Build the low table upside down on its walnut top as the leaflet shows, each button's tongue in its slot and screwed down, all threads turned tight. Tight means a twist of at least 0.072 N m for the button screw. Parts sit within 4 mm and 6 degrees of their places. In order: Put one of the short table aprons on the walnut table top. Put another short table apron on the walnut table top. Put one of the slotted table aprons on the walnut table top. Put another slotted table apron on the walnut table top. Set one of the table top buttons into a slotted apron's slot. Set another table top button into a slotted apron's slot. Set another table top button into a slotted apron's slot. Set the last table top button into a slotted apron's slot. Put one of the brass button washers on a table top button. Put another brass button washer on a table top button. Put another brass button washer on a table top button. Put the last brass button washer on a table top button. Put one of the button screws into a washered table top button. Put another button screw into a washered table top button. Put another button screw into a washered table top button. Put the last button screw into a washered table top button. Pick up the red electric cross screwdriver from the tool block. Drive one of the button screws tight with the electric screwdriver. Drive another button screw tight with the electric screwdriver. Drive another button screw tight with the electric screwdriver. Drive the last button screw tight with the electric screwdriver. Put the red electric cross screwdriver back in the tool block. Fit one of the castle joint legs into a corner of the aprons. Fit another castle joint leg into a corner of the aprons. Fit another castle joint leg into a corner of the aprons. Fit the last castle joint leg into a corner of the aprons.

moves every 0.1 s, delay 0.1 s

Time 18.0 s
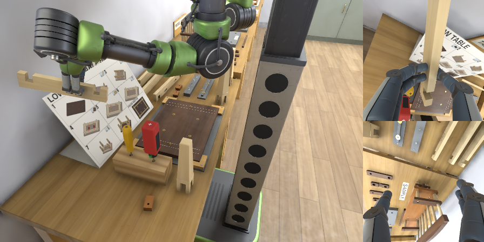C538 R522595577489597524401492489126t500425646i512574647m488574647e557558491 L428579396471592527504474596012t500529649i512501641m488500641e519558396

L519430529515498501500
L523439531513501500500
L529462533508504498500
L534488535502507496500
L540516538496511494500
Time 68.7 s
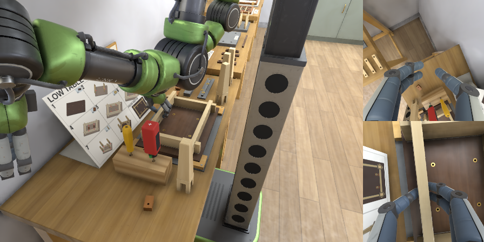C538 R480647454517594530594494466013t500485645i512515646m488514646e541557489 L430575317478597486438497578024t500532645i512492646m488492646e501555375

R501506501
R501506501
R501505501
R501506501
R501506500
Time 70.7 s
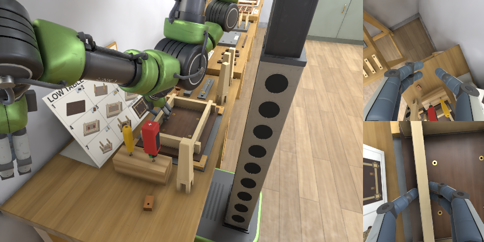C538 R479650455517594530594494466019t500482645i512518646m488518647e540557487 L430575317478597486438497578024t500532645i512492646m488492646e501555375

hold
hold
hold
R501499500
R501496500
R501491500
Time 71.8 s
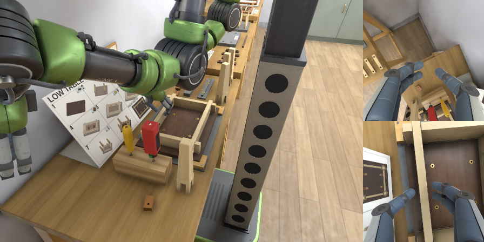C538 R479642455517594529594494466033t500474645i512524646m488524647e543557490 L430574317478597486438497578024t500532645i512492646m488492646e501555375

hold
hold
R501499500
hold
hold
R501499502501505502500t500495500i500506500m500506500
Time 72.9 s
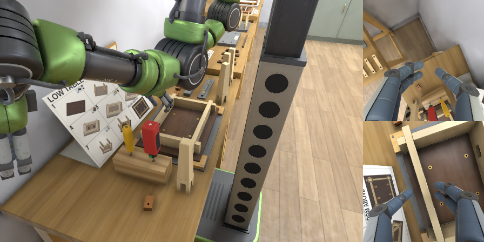C538 R480638457516594529583503444044t500469645i512530646m488530647e542557490 L430575317478597486438497578024t500532645i512492646m488492646e501555375

R501493513505540515500
R500493513504540515500
R497495511502540515500
R492497508499539517500
R486499504496538518500
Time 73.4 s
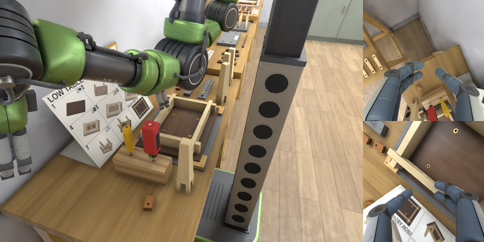C538 R479636462511596525535520409044t500469645i512530646m488530647e539557487 L430575317478597486438497578024t500532645i512492646m488492646e501555375

R481502501492538520500
R478502500490537520500
R478501501489538520500
R480500502488538519500
R482499504488539517500
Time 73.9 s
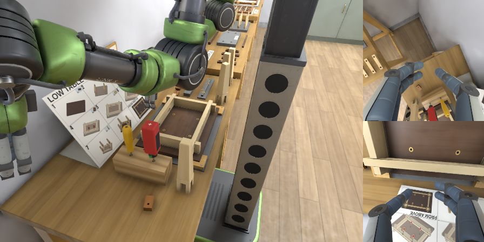C538 R470637462493599512477510403044t500469645i512530646m488530647e536556487 L430575317478597486438497578024t500532645i512492646m488492646e501555375

R485498505488539515500
R487496507489540513500
R491495509490540512500
R493494511490541510500
R497493513491541509500
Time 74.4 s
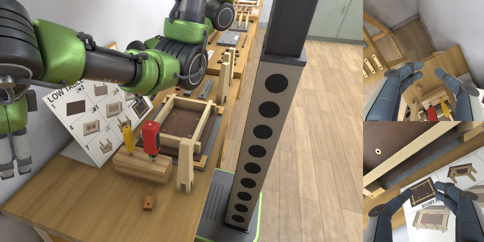C538 R464636464476597505428486432044t500469645i512530646m488530647e536557490 L430575317478597486438497578024t500532645i512492646m488492646e501555375

R499491514491541507500
R503490516492541505500
R506490517492541504500
R509490519493541502500
R512489520493541501500
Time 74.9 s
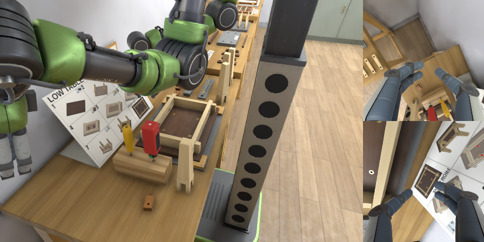C538 R463632470472595509405473488044t500469645i512530646m488530647e540557494 L430575317478597486438497578024t500532645i512492646m488492646e501555375

R513489524494541499500
R514489528495541498500
R512491534496541496500
R510492539496541495500
R507493541496541496500
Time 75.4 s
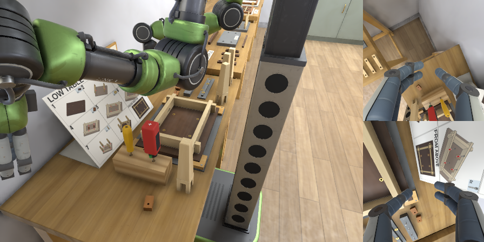C538 R469628482482597516415476546044t500469645i512530646m488530647e547558498 L430575317478597486438497578024t500532645i512492646m488492646e501555375

R504494540496541497500
R499496537496542500500
R492497535496542504500
R486499533496542507500
R483499532496541509500
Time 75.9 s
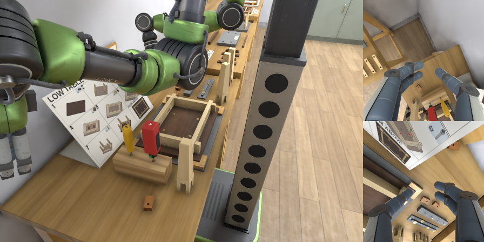C538 R468626498493598517457482589044t500469645i512530646m488530647e550558499 L430575317478597486438497578024t500532645i512492646m488492646e501555375

R481500531495541509500
R480500531495541510500
R480500531495542510500
R480501530495542509500
R476505526494542509500
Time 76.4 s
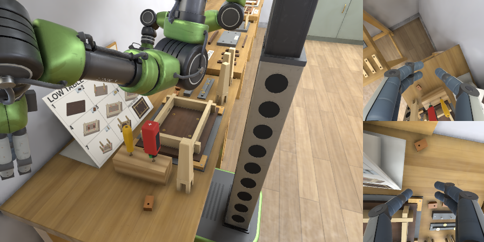C538 R459626511490598515519487597044t500469645i512530646m488530647e551558499 L430575317478597486438497578024t500532645i512492646m488492646e501555375

R470513521494541509500
R461524513494541509500
R454535507494541509500
R451541501494539508500
R454543498494535508500
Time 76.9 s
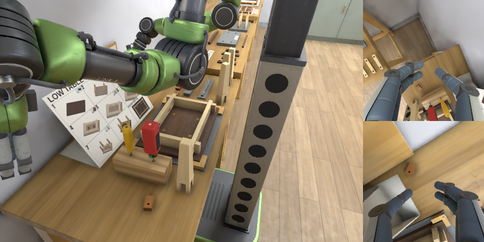C538 R444635518487598513572501569044t500469645i512530646m488530647e546558501 L430574317478597486438497578024t500532645i512492646m488492646e501555375

R465536497496526506500
R478526498497517504500
R490514498499508503500
R497506499
hold
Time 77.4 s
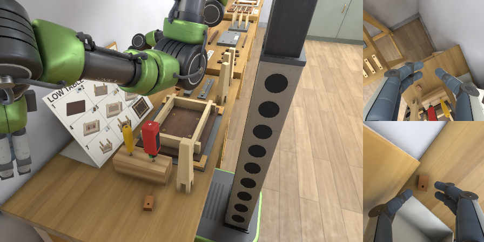C538 R432648517485598512590509543044t500469645i512530646m488530647e533556503 L430575317478597486438497578024t500532645i512492646m488492646e501555375

hold
hold
hold
hold
R500505500
R499512500
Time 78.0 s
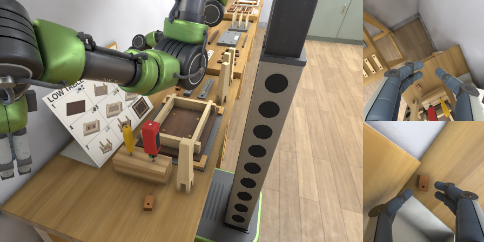C538 R431648517484598512590509543044t500469645i512530646m488530647e532556503 L430575317478597486438497578024t500532645i512492646m488492646e501555375

R498519499
R498523500500500499500
R501521501500501497500
R503516501500502495500
R506509502500503492500
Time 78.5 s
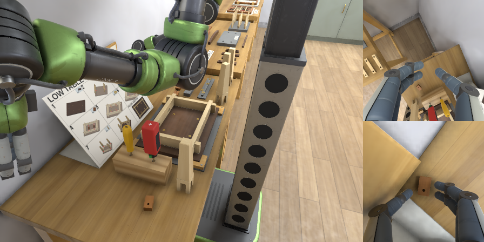C538 R431655516485598512590508543044t500469645i512530646m488530647e526554504 L430575317478597486438497578024t500532645i512492646m488492646e501555375

R508505502500504490500
R507502502500504491500
R506502502501503493500
hold
hold
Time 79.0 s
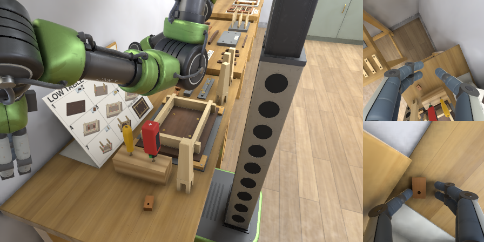C538 R433658517497599513592498539044t500469645i512530646m488530647e521553505 L430575317478597486438497578024t500532645i512492646m488492646e501555375

R502499501500500499500
hold
hold
hold
hold
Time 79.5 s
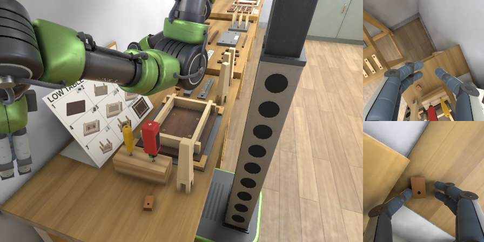C538 R433658517500599513592495538044t500469645i512530646m488530647e520553505 L430575317478597486438497578024t500532645i512492646m488492646e501555375

Rt500505500i500495500m500495500
hold
Rt500505500i500495500m500495500
Rt500505500i500495500m500495500
Rt500505500i500495500m500495500
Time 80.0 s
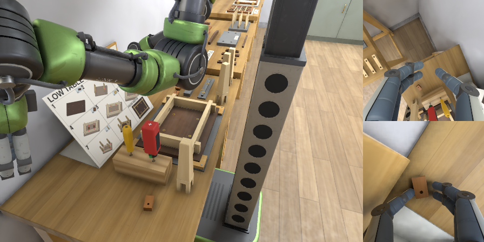C538 R433658517500599513592495538034t500474645i512525646m488525647e520553505 L430575317478597486438497578024t500532645i512492646m488492646e501555375

Rt500505500i500495500m500495500
Rt500505500i500495500m500495500
Rt500505500i500495500m500495500
Rt500499500i500495500m500499500
Rt500503499i500498499m500497499
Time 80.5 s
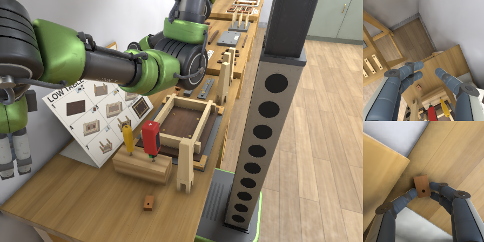C538 R433658517500599513592495538023t500480646i512519647m488520647e520553505 L430575317478597486438497578024t500532645i512492646m488492646e501555375

Rt500508497i500495498m500494498
Rt500514495i500492497m500491497
R501498500m500490497
R501497500i500490497
R501493500i500486495m500495498
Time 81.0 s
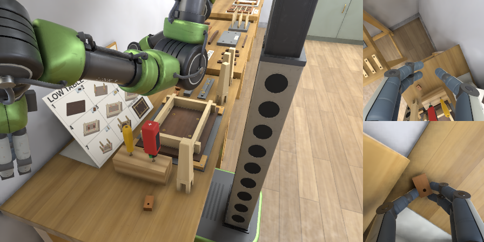C538 R433658517500599513592495538016t500484644i512520647m488513645e520553505 L430575317478597486438497578024t500532645i512492646m488492646e501555375

R502488500t500510497i500484495m500499500
R509480499499499500500
R519470498499497500500
R534463496500495500500
R548459494500494500500
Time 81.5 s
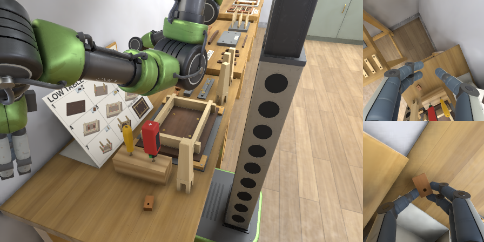C538 R437651517499599512591496540015t500484644i512520647m488512645e527555503 L430575317478597486438497578024t500532645i512492646m488492646e501555375

R558458492500492500500
R563459491499491500500
R562464485499490500500
R560473476499488499500
R555485464500485499500
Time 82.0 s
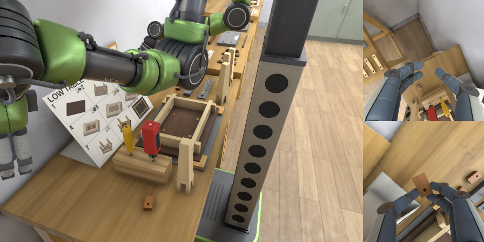C538 R460634512497599512586496551015t500484644i512520647m488512645e557558498 L431574317478597486438497578024t500532645i512492646m488492646e501555375

R552497453500482499500i500483494
R548505445499480500500
R545510440499477500500
R542513438499474500500
R539516437499470500500
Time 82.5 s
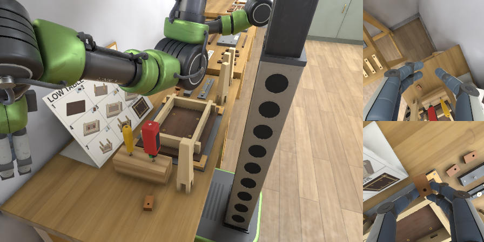C538 R481634491495599511568496573015t500484644i512520647m488512645e578554499 L430575317478597486438497578024t500532645i512492646m488492646e500555375

R536519440499471500500
R531521446499473500500i500483493m500500501
R524525458500480500500
R516529473500487500500
R508529486499493500500
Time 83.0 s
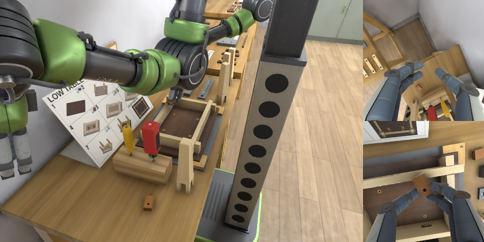C538 R494642468491599509537495593015t500484644i512520647m488512646e580553510 L430574317478597486438497578024t500532645i512492646m488492646e500555375

R504523495t500508497i500486495m500501500
R502515499t500503499i500490497m500500499
R501508500t500502500i500491497
hold
Rm500501500
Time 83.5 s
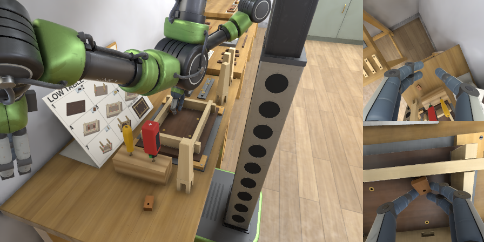C538 R495650466491599508533496594017t500482645i512519646m488513645e576554510 L430575317478597486438497578024t500532645i512492646m488492646e501555375

hold
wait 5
R501501501501500501500
R501503501
R501504501
R500504501
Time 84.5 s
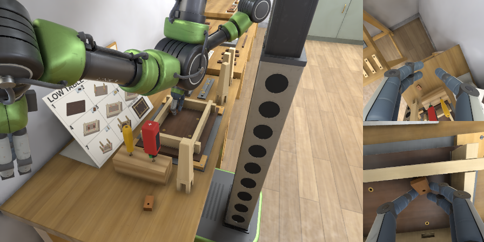C538 R495651466490599508533495594018t500482646i512519646m488513645e576554510 L430574317478597486438497578024t500532645i512492646m488492646e501555375

R499503501
R498503501t500505498m500499500
R496502502t500507497
R495501502t500508497i500490497m500497499
R494501502t500509497i500489497m500496499
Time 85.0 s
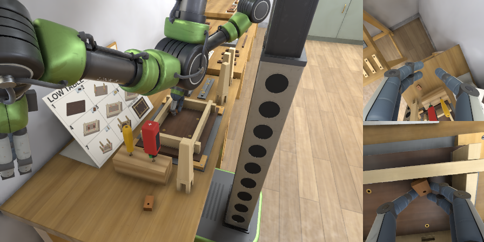C538 R495652466490599508533495594017t500482645i512519646m488513645e575555510 L431574317478597486438497578024t500532645i512492646m488492646e501555375

R494501502t500510497i500488496m500495498
Rt500511496i500487496m500494498
R495500502
Rm500495498
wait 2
R496500501
R497500501500501502500
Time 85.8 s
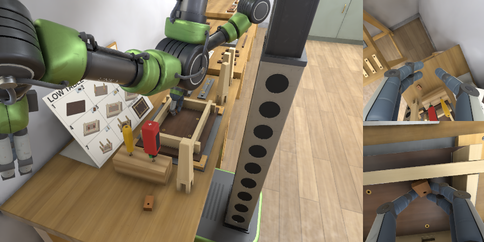C538 R494652466491599508533495594016t500483645i512519646m488513645e575555509 L431574317478597487438497578024t500532645i512492646m488492646e501555375

hold
hold
hold
R500500501500500500500
hold
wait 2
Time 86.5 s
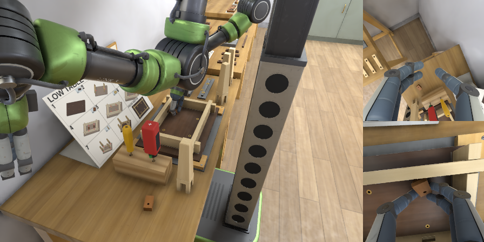C538 R495652466490599508534495594016t500483645i512519646m488512645e575555510 L431574317478597486438497578024t500532645i512492646m488492646e500555375

R500500501
hold
hold
hold
R500500501
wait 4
Rt500506498i500492497m500498499
Rt500501500i500499500m500499500
Rt500499500i500501500m500502500
Rt500497500i500502500m500503500
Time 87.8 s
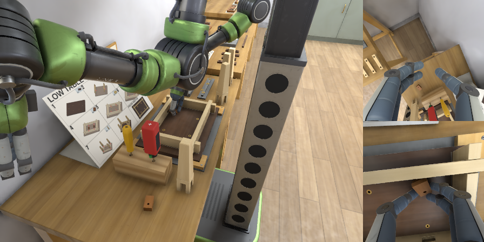C538 R495652466490599508534495594017t500482645i512520647m488512645e575555510 L430574317478597486438497578024t500532645i512492646m488492646e501555375

Rt500496500i500503500m500504500
Rt500494500i500506500m500509501
Rt500495500i500505500m500511502
Ri500502500m500510502
Rt500498500m500505501
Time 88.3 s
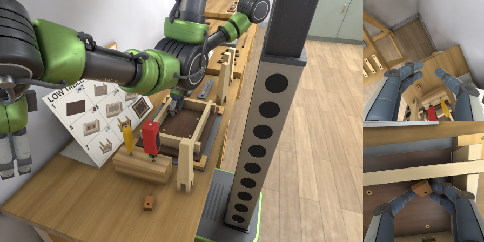C538 R494652466490599508534495594031t500475645i512526647m488522646e575555510 L430575317478597486438497578024t500532645i512492646m488492646e501555375

Ri500499500
R501498500
R498496500
R497489501500500501500
R498478501
R500470501
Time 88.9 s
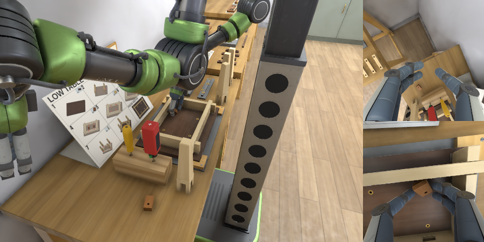C538 R494651466490599508534496594034t500474645i512525647m488525646e575555510 L430574317478597486438497578024t500532645i512492646m488492646e500555375

R500469501
R500475500
hold
R501494500
hold
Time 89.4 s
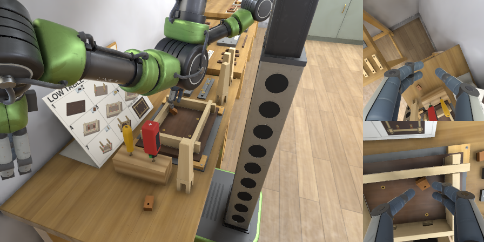C538 R493640466489599509534496594034t500474645i512525647m488525646e579553511 L430574317478597486438497578024t500532645i512492646m488492646e501555375

hold
hold
hold
R502500501500497503500
R504501502499494506500
R508503503499490511500
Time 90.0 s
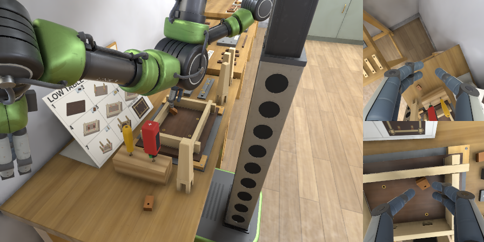C538 R493640466487599508532496595034t500474645i512525647m488525646e579553512 L430575317478597486438497578024t500532645i512492646m488492646e501555375

R510504503499487515500
R511505503499484517500
R511505503499484518500
R509507503500486517500
R505509503501488515500
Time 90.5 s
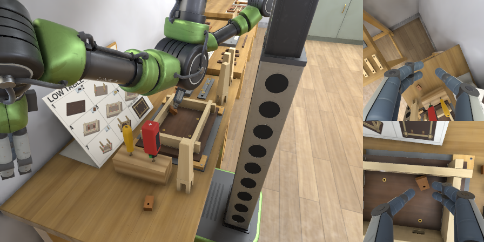C538 R497642467465594502513503599034t500474645i512525647m488525646e587550515 L431574317478597486438497578024t500532645i512492646m488492646e501555375

R500514502501492510500
R494517501
R492519500
R491518500
R494514501
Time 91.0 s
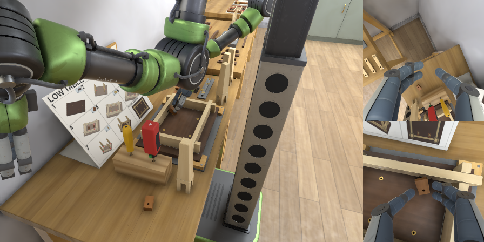C538 R495648467455589499504503600034t500474645i512525647m488525646e587550515 L430574317478597486438497578024t500532645i512492646m488492646e501555375

R496509501
R499505501
R499502500
hold
hold
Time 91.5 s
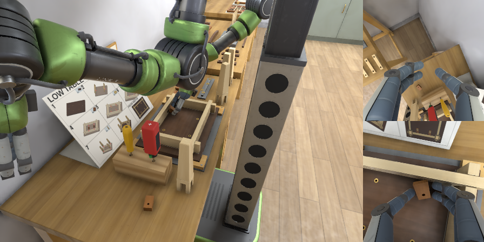C538 R493651467455589499504503600034t500474645i512525647m488525646e584551513 L430574317478597486438497578024t500532645i512492646m488492646e501555375

hold
hold
hold
R500500501
hold
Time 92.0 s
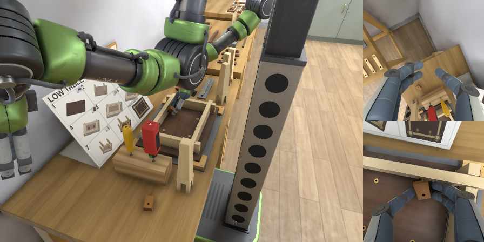C538 R493651467455589499504503600034t500474645i512525647m488525646e584552513 L430574317478597486438497578024t500532645i512492646m488492646e501555375

hold
hold
hold
Rt500503500i500496500m500496500
Rt500504500i500495500
Rt500504500m500496500
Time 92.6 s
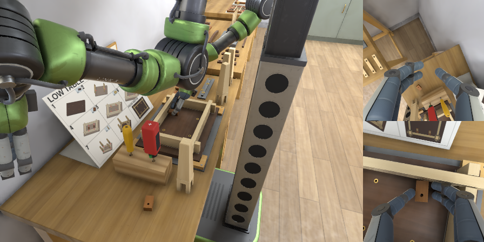C538 R493651467455589499504503600031t500475645i512523646m488523646e584552513 L431574317478597486438497578024t500532645i512492646m488492646e501555375

Rt500504500i500495500m500496500
Rt500504500i500495500m500496500
Rt500504500i500499500m500496500
Rt500499500i500501500m500495500
Rt500504499i500496499m500497499
